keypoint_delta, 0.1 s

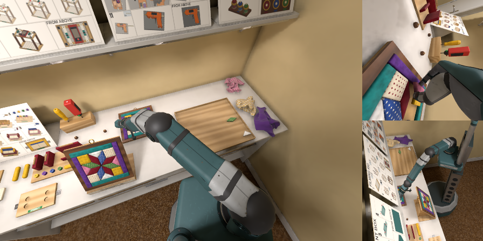R -370 816 524, 3 81 59, -100 0 4, 11, tips 15 27 124, 15 62 126, 7 44 69. Base. Head 9 56. Camera 864, 0 83 56, 100 0 0

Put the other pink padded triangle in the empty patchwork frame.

R500506499488500500509500499t501505499i500495499m500500500 B500500500 E500500
